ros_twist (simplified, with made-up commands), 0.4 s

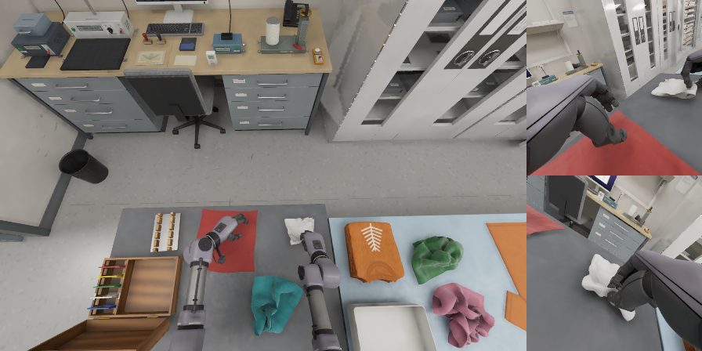R 324 -185 829, 17 12 -98, 99 -1 17, 0, tips 15 42 123, 21 55 125, 5 53 125, -12 43 56, -28 40 51. L 374 82 890, 8 -47 -88, -86 42 -30, 43, tips 15 -18 124, 23 -76 125, 5 -76 125, -11 -40 66, -27 -37 59. Base. Camera 220 -2 1777, 41 -1 -91, -3 -100 0

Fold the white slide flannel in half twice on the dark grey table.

right_twist: {linear: {x: -0.082, y: -0.009, z: -0.005}, angular: {x: 0.07, y: 0.03, z: 0.00}}
right_gripper: {position: 0.000}
right_thumb: {thumb_x: 0.000, thumb_y: 0.000, thumb_z: 0.000}
right_index: {index_x: 0.000, index_y: 0.000, index_z: 0.000}
right_middle: {middle_x: 0.000, middle_y: 0.000, middle_z: 0.000}
right_ring: {ring_x: 0.000, ring_y: 0.000, ring_z: 0.000}
right_little: {little_x: 0.000, little_y: 0.000, little_z: 0.000}
left_twist: {linear: {x: 0.000, y: 0.000, z: 0.000}, angular: {x: 0.00, y: 0.00, z: 0.00}}
left_gripper: {position: 0.043}
left_thumb: {thumb_x: 0.000, thumb_y: 0.000, thumb_z: 0.000}
left_index: {index_x: 0.000, index_y: 0.000, index_z: 0.000}
left_middle: {middle_x: 0.000, middle_y: 0.000, middle_z: 0.000}
left_ring: {ring_x: 0.000, ring_y: 0.000, ring_z: 0.000}
left_little: {little_x: 0.000, little_y: 0.000, little_z: 0.000}
cmd_vel: {linear: {x: 0.000, y: 0.000}, angular: {z: 0.000}}
